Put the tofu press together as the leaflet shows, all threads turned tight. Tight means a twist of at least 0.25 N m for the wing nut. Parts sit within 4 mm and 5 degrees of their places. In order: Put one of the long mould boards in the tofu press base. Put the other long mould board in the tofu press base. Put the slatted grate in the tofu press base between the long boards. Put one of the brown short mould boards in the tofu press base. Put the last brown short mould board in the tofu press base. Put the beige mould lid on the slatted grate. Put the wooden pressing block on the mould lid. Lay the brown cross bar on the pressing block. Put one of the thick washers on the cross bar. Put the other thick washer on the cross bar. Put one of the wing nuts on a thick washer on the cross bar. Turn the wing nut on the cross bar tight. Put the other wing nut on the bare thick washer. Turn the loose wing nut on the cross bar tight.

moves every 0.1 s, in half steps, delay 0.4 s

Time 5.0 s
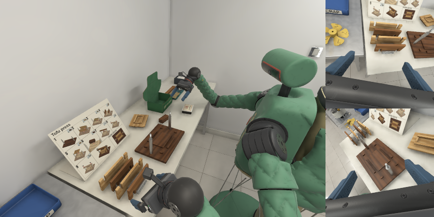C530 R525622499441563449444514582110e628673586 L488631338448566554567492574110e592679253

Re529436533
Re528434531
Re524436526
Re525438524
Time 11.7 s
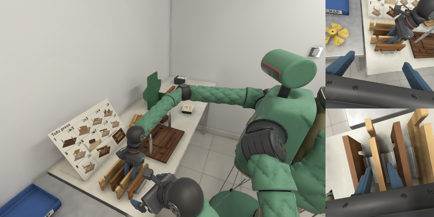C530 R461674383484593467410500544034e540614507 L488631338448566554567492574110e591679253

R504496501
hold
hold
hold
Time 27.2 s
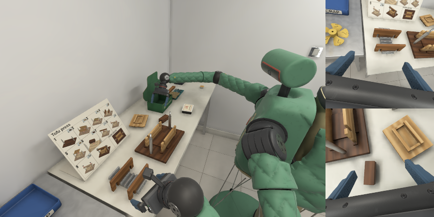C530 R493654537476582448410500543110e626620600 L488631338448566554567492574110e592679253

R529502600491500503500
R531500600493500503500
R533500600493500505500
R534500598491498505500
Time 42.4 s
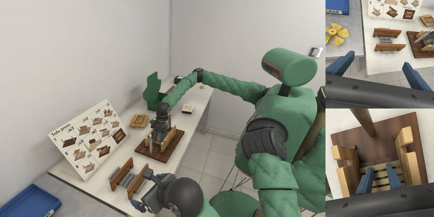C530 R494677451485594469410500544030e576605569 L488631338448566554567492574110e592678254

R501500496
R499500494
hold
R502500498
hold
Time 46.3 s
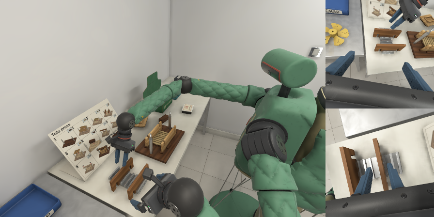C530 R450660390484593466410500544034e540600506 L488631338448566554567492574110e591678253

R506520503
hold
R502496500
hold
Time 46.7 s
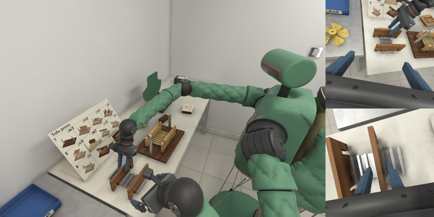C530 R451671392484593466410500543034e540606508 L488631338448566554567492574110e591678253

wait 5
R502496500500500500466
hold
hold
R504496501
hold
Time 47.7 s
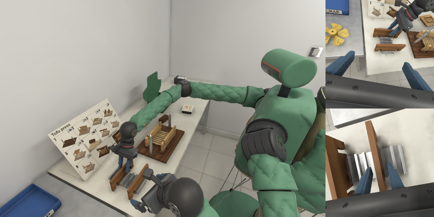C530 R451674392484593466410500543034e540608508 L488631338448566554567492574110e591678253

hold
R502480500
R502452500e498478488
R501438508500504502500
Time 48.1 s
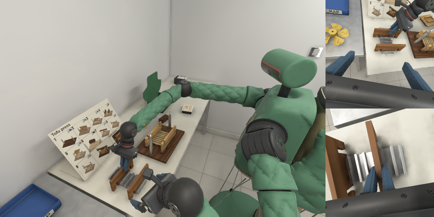C530 R451674392484593466410500543011e540608508 L488631338448566554567492574110e591678253

R496442526500510502500
R489454549500518500500
R483458572500528500500
R483466584500534500500
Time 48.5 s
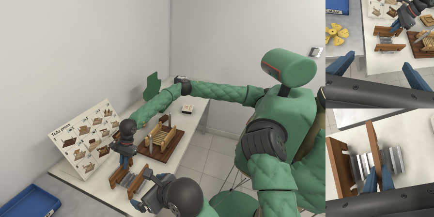C530 R451667392484593466410500543011e540605508 L488631338448566554567492574110e592678253

R485470585500536500500
R492474580500536500500
R499476573502536500500
R504478565500536500500
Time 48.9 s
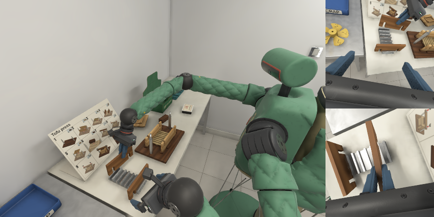C530 R448658404478593469418500557011e543597515 L488631338448566554567492574110e592678253

R508478564500536500500
R517482561500536500500
R522482554500536500500
R527482549500536500500e518464515
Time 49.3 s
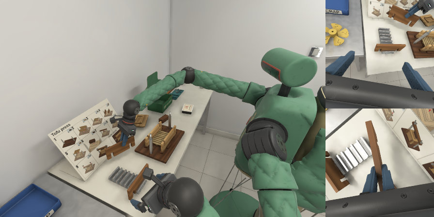C530 R446654421471593476437500577011e548590525 L488631338448566554567492574110e592678253

R534482544502536498500
R541482539502536498500
R543484535500536500500
R550486530500536500500
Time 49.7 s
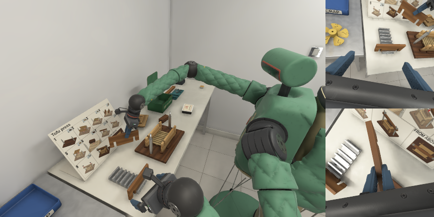C530 R450650433465593485460500592011e554582533 L488631338448566554567492574110e592678253

R557486525500536500500
R564486518500536500500
R569488513500536500500
R573490509500536498500
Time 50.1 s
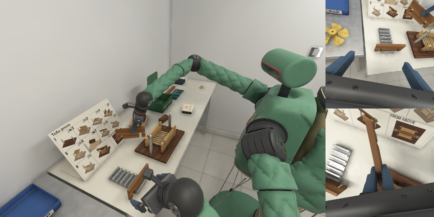C530 R458648442463593495487500599011e559572538 L488631338448566554567492574110e592678253

R583494502500536498500e514462490
R583498498502534500500
R588504493502534500500
R574514493500528498500
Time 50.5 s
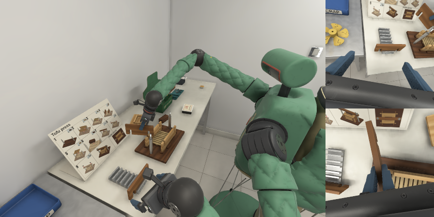C530 R472646445463593505515500599011e565564541 L488631338448566554567492574110e592678253

R543526494500516498500
R521524497
R508512499500502500500
hold
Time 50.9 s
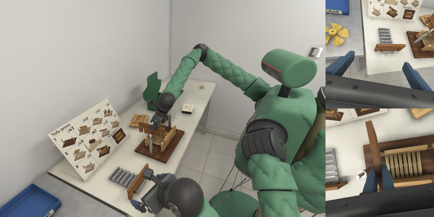C530 R489646444465592515539500592011e569555540 L488631338448566554567492574110e591679253

hold
hold
R502502500
R502512500500500502500
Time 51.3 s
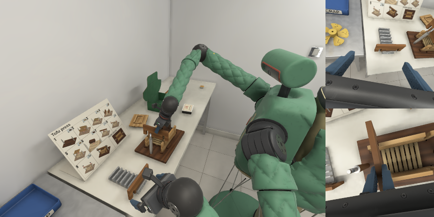C530 R493651444467593517544499590011e568555539 L487631338448566554567492574110e591678253

R502526500
R504536501
R504538501e481522489
R504534501e482520487
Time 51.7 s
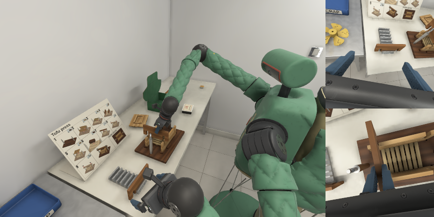C530 R493652444466593517544499590011e568555539 L488631338448566554567492574110e591678253

R504526501e485518490
R502516500
hold
hold
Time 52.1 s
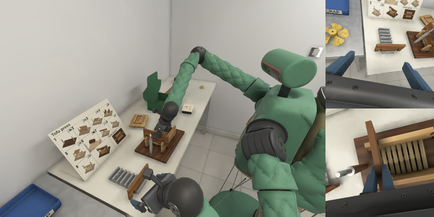C530 R493660444466592517544500590011e565559538 L488631338448566554567492574110e591678253

hold
R504514501
R504530501
R502534500
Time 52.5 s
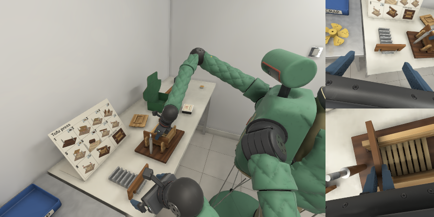C530 R493663444466592517544500590011e564561538 L488631338448566554567492574110e591678253

R502526500
R504512501
R504502501
hold
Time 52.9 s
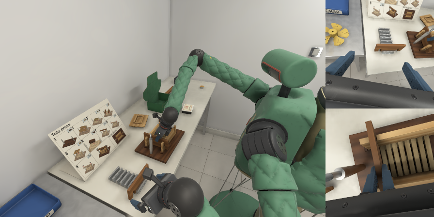C530 R493668444466592517544500590011e563563538 L488631338448566554567492574110e591678253

hold
R502498500500500500523
hold
hold
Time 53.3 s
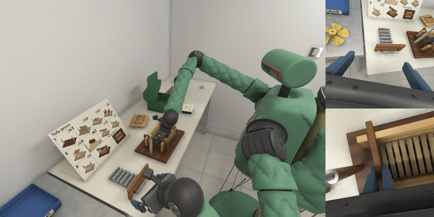C530 R493671444466592517544500590011e562565537 L488631338448566554567492574110e591678253

hold
hold
hold
R502466500
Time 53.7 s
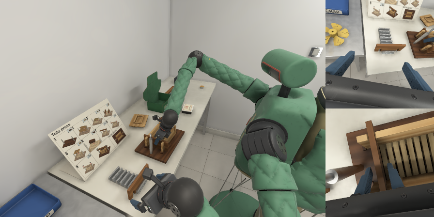C530 R493671444466593517544500590034e562566537 L488631338448566554567492574110e591678253

R502434500e512468498
R507416497500498500500e517458496
R512416490500496500500e517462496
R522436475500488500500
R530460460500482500500
R539474443500474500500
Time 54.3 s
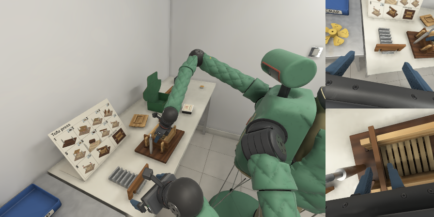C530 R493664444466593517544500590034e564562538 L488631338448566554567492574110e591678253

R545482430500466500500
R544490426500464500500e482502471
R540494425498464500500e479506468
R531498430500464498500e476512470
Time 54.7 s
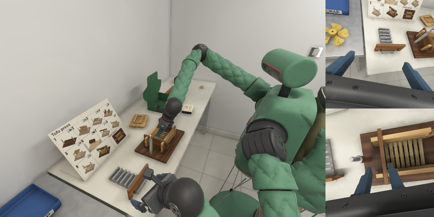C530 R497651438465592514536500593034e567554537 L488631338448566554567492574110e591678253

R522500435500462498500e474518472
R514504437498462500500
R507504440498464500500
R503506442500464500500
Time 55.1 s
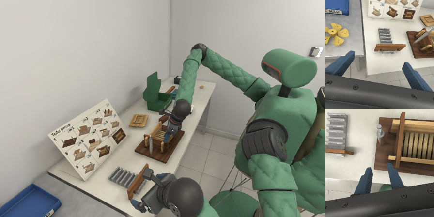C530 R506649422462593504511500599034e565553532 L488631338448566554567492574110e591678253

R495506443500464500500
R488506446498464500500
R480508448498464500500
R473508453500462500500e472538469
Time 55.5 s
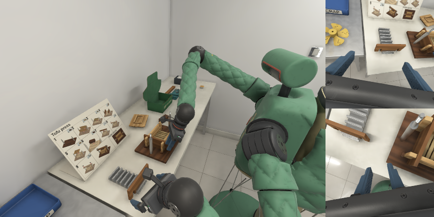C530 R509650408464593494483500598034e560557527 L488631338448566554567492574110e591678253

R466508456500464500500e472542469
R458508459498464500500e472548471
R451508460498464500500e472554473
R445506463500464502500
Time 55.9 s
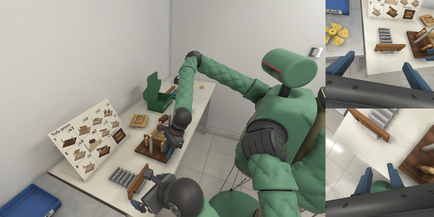C530 R505652396467593484456500590034e554564522 L488631338448566554567492574110e591678253

R438508466500464502500
R430508469500464500500
R425508472500464500500
R431506477500468502500
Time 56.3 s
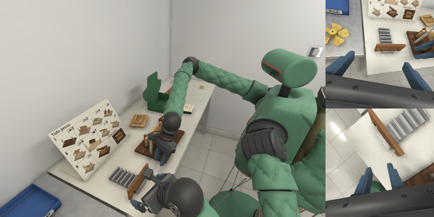C530 R496654387474593476433500574034e549573517 L488631338448566554567492574110e591678253

R446502484500476502500
R471498494
R494498499
hold
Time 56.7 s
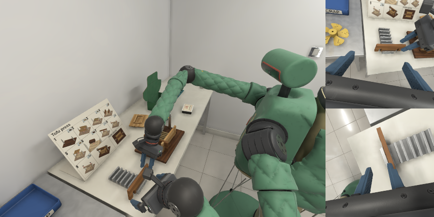C530 R480657380481594470415500553034e544585510 L488631338448566554567492574110e591678253

hold
R506526513500498500500
R511552522
R511556520
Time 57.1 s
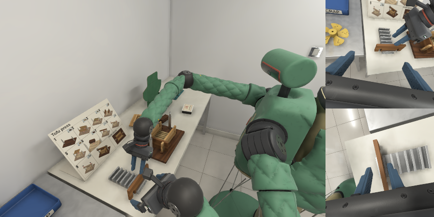C530 R472658378485593468410500544034e541590506 L488631338448566554567492574110e591678253

R509544509
R507538507
R505532505
R503518505
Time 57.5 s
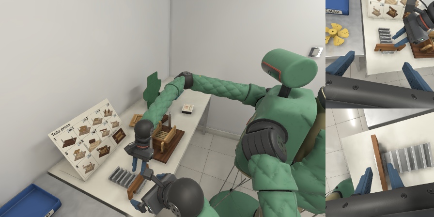C530 R473664380485593468410500543034e542593508 L488631338448566554567492574110e591678253

hold
hold
hold
R504496501500500500466
